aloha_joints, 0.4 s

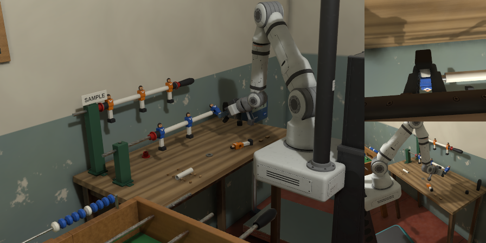R joints 24 37 137 -30 -56 4, 576 -126 125, 88 6 -48, -7 100 0, 17. Torso joints 526. Base. Camera -644 1293 692, 69 -65 -30, -70 -71 -5
[0.412, 0.639, 2.386, -0.518, -0.969, 0.063, 0.15, 0.526, 0.000, 0.000, 0.000]

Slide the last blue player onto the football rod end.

[0.347, 0.633, 2.415, -0.440, -0.988, 0.036, 0.10, 0.526, 0.000, 0.000, 0.000]
